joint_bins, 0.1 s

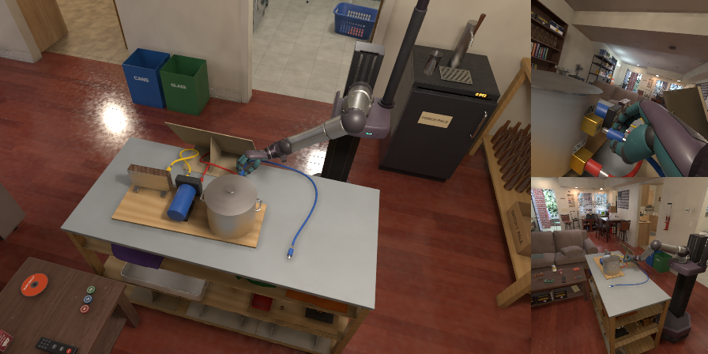R joints 4 74 -49 103 18 -46 63, 504 -450 141, 54 -43 -73, 16 -79 59, 14, tips 14 31 124, 23 61 125, 6 61 125, -10 43 56, -22 42 51. Torso joints 748. Base. Camera 1538 -135 1325, -65 -13 -75, -24 97 4

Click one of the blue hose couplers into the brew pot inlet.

128 127 128 128 127 129 129 0 128 128 128 128 128 128 128 128 128 128 128 128 128 128 128 128 128 128 128
